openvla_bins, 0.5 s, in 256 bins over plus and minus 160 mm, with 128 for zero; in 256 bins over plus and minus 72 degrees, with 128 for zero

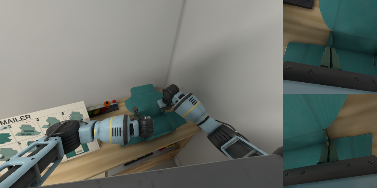R 159 121 699, -5 64 76, 94 -22 24, 2. L -21 173 611, -20 14 97, 95 -22 22, 3. Base. Head -6 43. Camera 616, 0 -73 -68

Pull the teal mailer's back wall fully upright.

128 128 128 128 128 128 0 185 156 75 126 176 141 0 128 128 128 128 128
